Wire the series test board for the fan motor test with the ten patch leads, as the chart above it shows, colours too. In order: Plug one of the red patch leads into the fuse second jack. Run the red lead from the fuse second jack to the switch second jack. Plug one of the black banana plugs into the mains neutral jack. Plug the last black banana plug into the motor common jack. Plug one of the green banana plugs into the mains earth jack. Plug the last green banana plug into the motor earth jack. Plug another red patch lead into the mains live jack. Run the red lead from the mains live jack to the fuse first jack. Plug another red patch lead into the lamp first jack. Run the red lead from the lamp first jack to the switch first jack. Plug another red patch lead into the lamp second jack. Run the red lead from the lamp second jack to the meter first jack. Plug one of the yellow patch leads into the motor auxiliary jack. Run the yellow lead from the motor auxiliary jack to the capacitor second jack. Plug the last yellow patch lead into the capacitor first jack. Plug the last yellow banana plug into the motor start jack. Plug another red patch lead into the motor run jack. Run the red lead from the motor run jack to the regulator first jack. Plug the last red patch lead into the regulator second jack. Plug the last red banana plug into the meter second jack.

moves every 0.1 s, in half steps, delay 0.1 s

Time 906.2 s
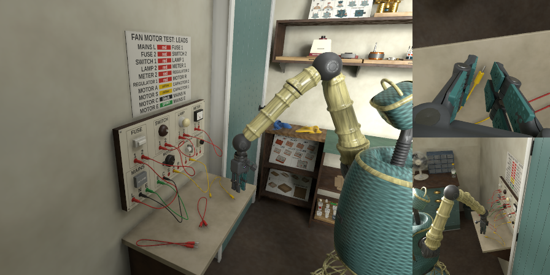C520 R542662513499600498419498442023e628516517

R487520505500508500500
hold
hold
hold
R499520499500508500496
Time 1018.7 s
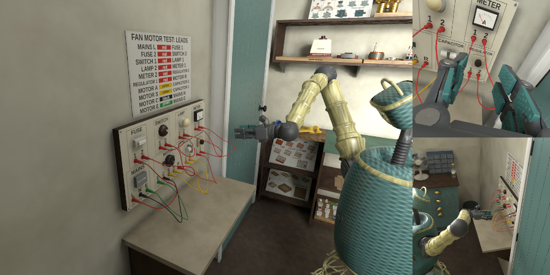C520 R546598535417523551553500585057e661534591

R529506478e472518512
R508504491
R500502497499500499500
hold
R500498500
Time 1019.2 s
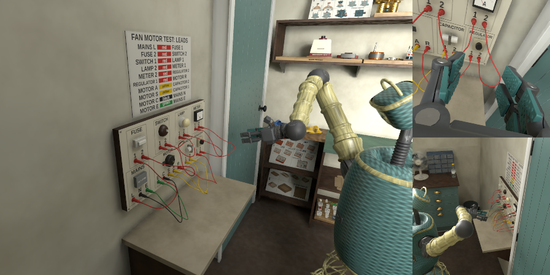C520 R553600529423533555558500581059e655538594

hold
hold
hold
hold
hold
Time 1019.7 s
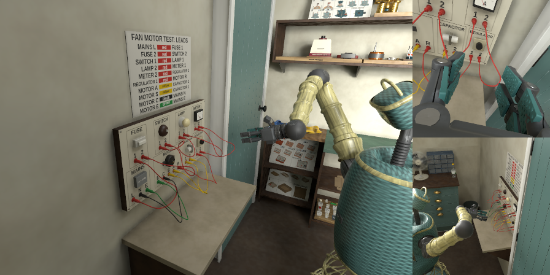C520 R553600529423534555558500581059e655538594

hold
hold
hold
hold
hold
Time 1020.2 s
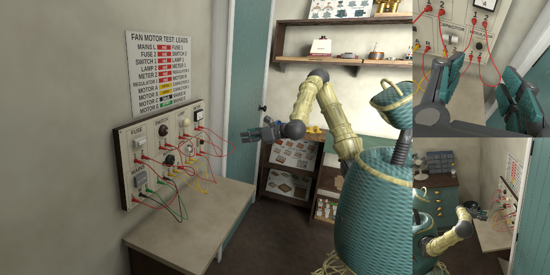C520 R553600529423534555558501581059e655538594

done
